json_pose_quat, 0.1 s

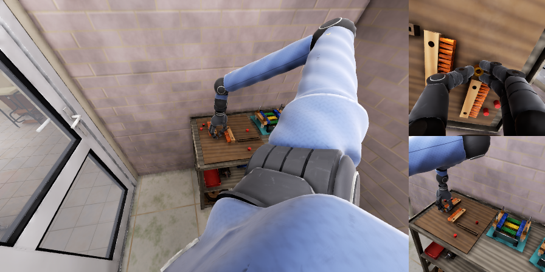R 527 -631 58, 1 0 -100, 44 90 0, 9, tips 0 -16 176, 15 14 178, -15 16 178. Base. Head -46 44. Camera 112 -67 735, 49 -51 -70, -72 -69 0
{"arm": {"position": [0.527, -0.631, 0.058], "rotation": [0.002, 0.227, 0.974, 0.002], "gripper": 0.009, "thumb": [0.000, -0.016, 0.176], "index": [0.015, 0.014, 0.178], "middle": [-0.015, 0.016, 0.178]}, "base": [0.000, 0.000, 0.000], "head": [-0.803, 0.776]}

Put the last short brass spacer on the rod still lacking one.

{"arm": {"position": [0.519, -0.655, 0.072], "rotation": [0.001, 0.228, 0.974, 0.002], "gripper": 0.000, "thumb": [0.000, -0.009, 0.173], "index": [0.015, 0.010, 0.176], "middle": [-0.015, 0.010, 0.176]}}
